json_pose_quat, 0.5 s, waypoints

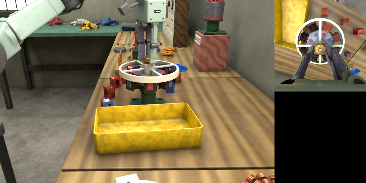R 659 123 163, 0 0 -100, -50 87 1, 34. Base. Camera 708 -534 328, -12 92 -38, 99 12 -1
{"arm": {"position": [0.659, 0.123, 0.163], "rotation": [0.001, 0.257, -0.966, -0.003], "gripper": 0.034}, "base": [0.000, 0.000, 0.000]}

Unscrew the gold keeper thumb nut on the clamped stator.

{"arm": {"position": [0.659, 0.122, 0.164], "rotation": [-0.002, 0.733, -0.680, -0.001], "gripper": 0.025}}
